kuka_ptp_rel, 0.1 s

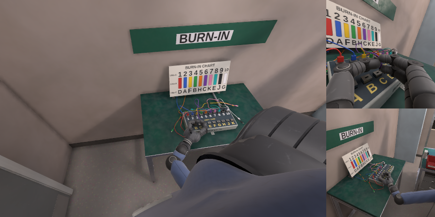R joints -19 0 5 99 66 5 92, 452 -608 93, 34 -94 3, -93 -33 14, 0, tips 0 -12 158, 15 4 159, -15 11 161. Torso joints 941. Base. Head -35 50. Camera 115 -49 952, 53 -37 -77, -57 -82 0

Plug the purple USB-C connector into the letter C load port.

PTP_REL {A1 0.71, A2 -0.21, A3 0.03, A4 -1.52, A5 0.92, A6 1.96, A7 0.14}
GRIP(0.2)
